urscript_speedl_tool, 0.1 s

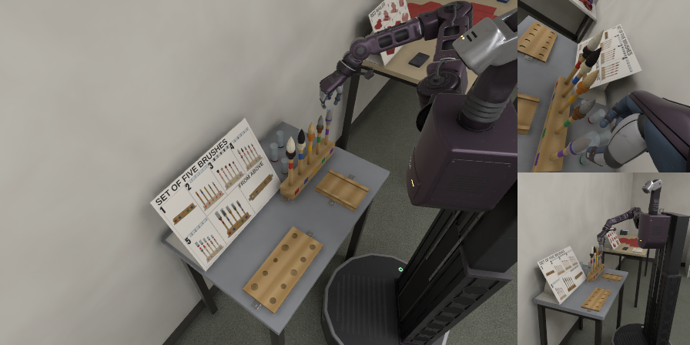R 194 806 949, 0 100 0, -93 0 -38, 19, tips 13 17 105, 13 60 105, 5 37 62, -8 34 55, -18 33 50. Base. Camera 1058, -5 77 63, 100 7 0

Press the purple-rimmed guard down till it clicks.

speedl(in_tool([0.000, 0.000, 0.000, 0.00, 0.00, 0.00]), a=5)
rq_move(195)
set_thumb([0.000, 0.000, 0.000])
set_index([0.000, 0.000, 0.000])
set_middle([0.000, 0.000, 0.000])
set_ring([0.000, 0.000, 0.000])
set_little([0.000, 0.000, 0.000])
set_base([0.000, 0.000, 0.00])
